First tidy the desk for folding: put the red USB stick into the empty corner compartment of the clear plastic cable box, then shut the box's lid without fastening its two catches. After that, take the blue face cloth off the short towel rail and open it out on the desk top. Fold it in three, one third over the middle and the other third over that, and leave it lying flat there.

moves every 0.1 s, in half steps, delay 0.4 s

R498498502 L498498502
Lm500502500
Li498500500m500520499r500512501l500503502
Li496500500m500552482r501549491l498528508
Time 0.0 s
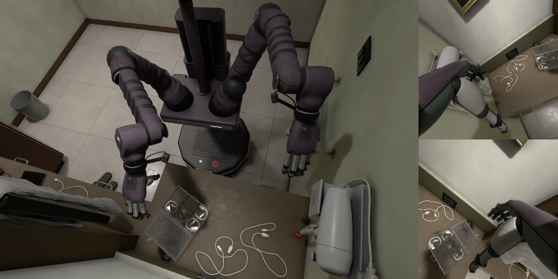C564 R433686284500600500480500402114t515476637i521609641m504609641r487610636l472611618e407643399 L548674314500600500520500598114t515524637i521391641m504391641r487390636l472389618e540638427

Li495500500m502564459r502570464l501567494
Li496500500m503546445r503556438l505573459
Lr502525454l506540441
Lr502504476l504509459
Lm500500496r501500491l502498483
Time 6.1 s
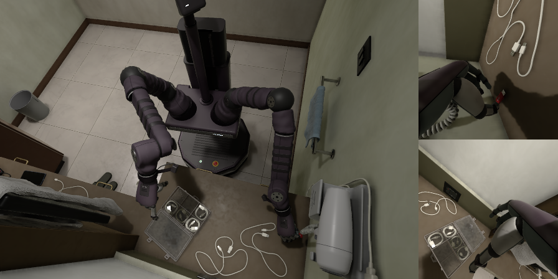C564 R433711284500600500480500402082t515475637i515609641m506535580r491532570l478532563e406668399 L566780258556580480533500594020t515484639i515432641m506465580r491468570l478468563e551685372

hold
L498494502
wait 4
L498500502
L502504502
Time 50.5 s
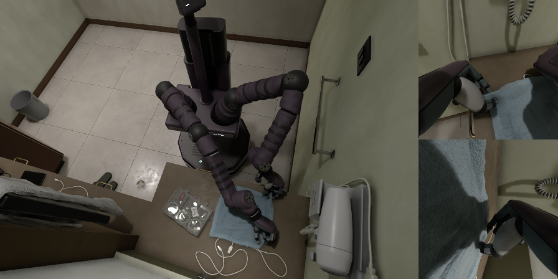C564 R535789247491564424600502491009t512517639i515548641m506535580r491532570l478532563e463736367 L548788298486584448403497522000t517472640i515451641m507465580r491468570l478468563e569686393

Rt504521496i504482491m500500496l500500497 Lt500477493i504518490m500500496r500500496l500500497
Rt504519496m500500496r500500496l500501497 Lt500476492i504520489m500500496r500500496l500500497
Rt504520495i503483491m500500496r500501496l500501497 Lt500477493m500500496r500499496l500499497
Rm500500496l500501497 Lm500500496r500499496l500499497
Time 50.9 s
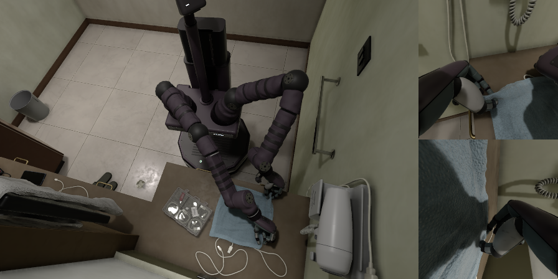C564 R535789247491564424600502490001t512522639i516541639m506535578r491532569l478532562e463736367 L549788298486585448403497522000t517473640i515454641m507465580r491468570l478468563e569686393

Ri503482491m500500496r500501497l500501497 Lm500500496l500499497
Rt504520495i503482491m500500496r500501497l500501497 Lm500500496r500499497l500499497
Rm500501496r500501497l500501497 Lm500500496r500499497l500499497
Rt504522495m500501497r500501497 Lt500477493m500500496r500499497l500499497
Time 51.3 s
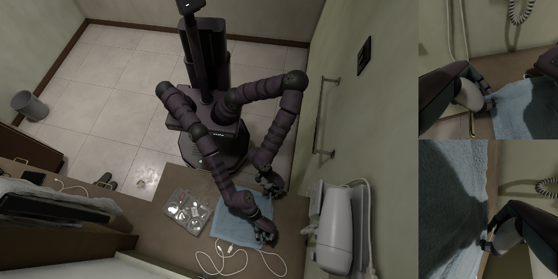C564 R534789247491564424600502490000t512523639i516541639m507536573r491533563l478533557e463736367 L548788298486585449403497522000t517472640i515454641m507465574r491467564l477467558e569686393

R495500503m500501498r500501498l499501498 L498494502m500499497r500499497
R491490504504500497500m500501498r500502498l499501499 L495484503m500499497r500498498l500499498
R483472506505500497500 L487470505502500500500m500498498
R475452507509500496500t504522494l500501500 L479454506t500480494i503518491
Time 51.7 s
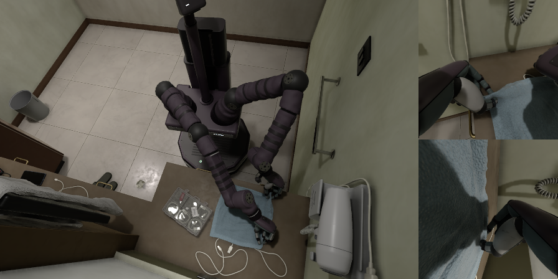C564 R535789247491564424600502491000t512523639i516540640m507536568r491534560l478534553e463736367 L548788298486585449403497522000t517472640i516454641m507464569r491466560l477466554e569686393

R461440508513502495500t504519495i503485492 L467444511504500499500t499486497i502512495l499499500
R449440510518502496500t503513497i502491495 L454444515504502499500t499488497i501510495
R433452513522504496500t503511498i501493497 L441454520506502499500e465470509
R424466515525504495500 L431470522506502499500e479486498
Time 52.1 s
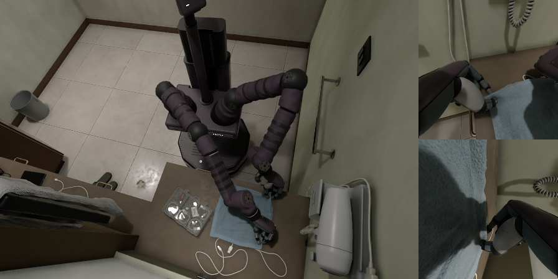C564 R533788248492566425600502490000t513523640i516540640m507538566r491537557l477535552e463734367 L548786299486585449403497522000t517471640i516454641m507463566r491464558l477465552e568685394

R420482516527504493500 L425488523506502499500
R417500515529506492500 L425506521506502499500
R424516515527504493500 L429520520
R434528515524504495500 L436530517504502499500
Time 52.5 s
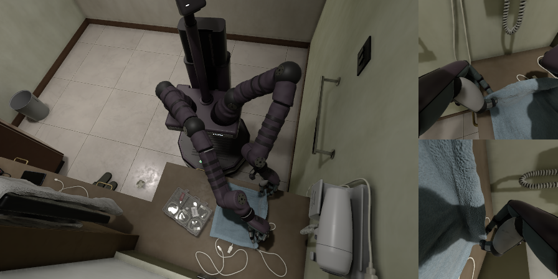C564 R527780249493572431599500490001t513523640i516540640m507538565r491537557l477536552e460723368 L542779300486586451403497523000t516471640i515453641m507462566r491464558l476464552e560677397

R448530515518502496500 L448532517
R459528510514502497500 L462530512502500500500
R473520507 L475520507502500500500
L487512505
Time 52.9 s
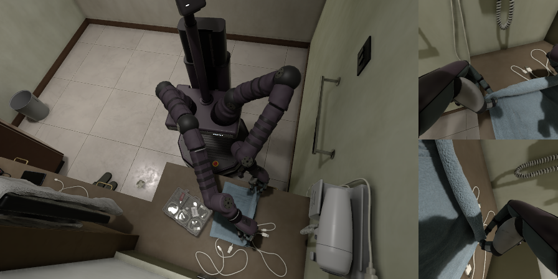C564 R513780252494582444599498487001t512523640i516540640m507538565r491537557l477536552e455715368 L529779304486588454403497523000t516471640i515453641m507462566r491464558l476464552e560679393

R493504504
hold
L498498502
hold
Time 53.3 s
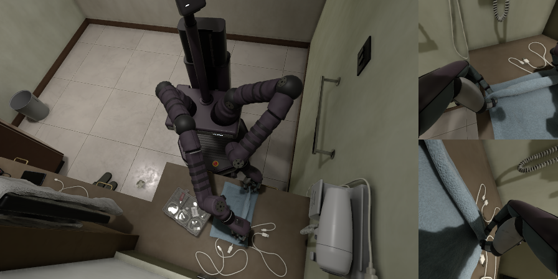C564 R507785254495587450599497486001t512523640i516540640m507538565r491537557l477536552e451714366 L523784306486588455403497524000t516471640i515453641m507462566r491464558l476464552e561683385

L498498502
hold
Rt503510498i501495497m500500501r500499501 Lt500490497i502509496m500501501r500500501l501501501
Rt503506499i500505499m500497504r500498505l501498504 Lt499497498i501500498m499502506r500502505l501502504
Rt503501500i499518501m500497511r500498506l500498505 Lt499504499i500489499m499502510r500504508l501503508
Rt502498500i499519501m500499507r500496509l501497508 Lt498507500i499486500m500501511r500502507l500502506
Rt501496500i499515500m500500504r500497508l500498507 Lt499508501i500487501r500501507l500501506
Ri500506500m500500503r500499506 Lt500504500i500494500m500500503r500501505l500501504
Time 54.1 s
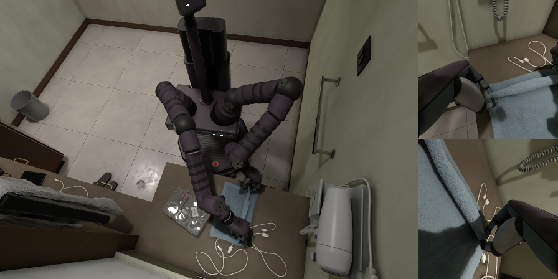C564 R506785254495587450599497486001t512523640i516540640m507538566r491536557l477536552e451714366 L522784306486588455403497524000t516471640i515453641m507462566r491464558l477464552e562684384

Rm500500505 Lt500501500i500499500m500500502l500501502
hold
R493498504 L493498504
R481496508 L481498508e503512485
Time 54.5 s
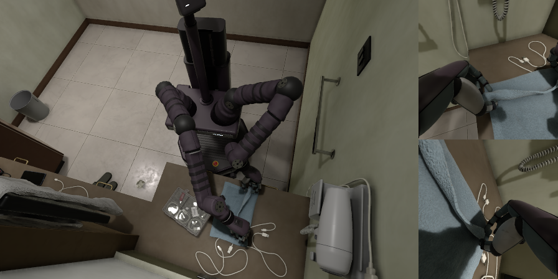C564 R506785254495587450599498486010t515523639i515560641m507535575r491532568l478532561e451714366 L522785306486588455403497524010t515477640i515439641m507465578r491467567l478467560e562684384

R462496512500502500500 L462498512
R444494517 L442498518
R431490522t500492500i500508500e455444509 L429494520t500508500i500492500
R423482524e447440513 L421486524498500500500
